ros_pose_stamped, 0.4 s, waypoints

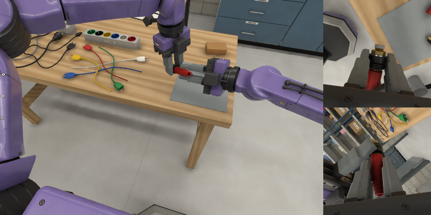R 529 64 200, 23 94 -25, -51 -10 -85, 21. L 550 103 187, -1 -12 -99, 78 -62 7, 27. Camera 120 20 577, 56 16 -81, 28 -96 0
right_pose: {position: {x: 0.5292, y: 0.0644, z: 0.1996}, orientation: {x: -0.738, y: 0.285, z: 0.075, w: 0.607}}
right_gripper: {position: 0.0207}
left_pose: {position: {x: 0.5502, y: 0.1031, z: 0.1875}, orientation: {x: 0.899, y: 0.435, z: -0.028, w: 0.051}}
left_gripper: {position: 0.0273}

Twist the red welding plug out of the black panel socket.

right_pose: {position: {x: 0.5341, y: 0.0706, z: 0.1971}, orientation: {x: -0.741, y: 0.279, z: 0.073, w: 0.606}}
right_gripper: {position: 0.0000}
left_pose: {position: {x: 0.5502, y: 0.1028, z: 0.1881}, orientation: {x: 0.898, y: 0.436, z: -0.026, w: 0.056}}
left_gripper: {position: 0.0000}
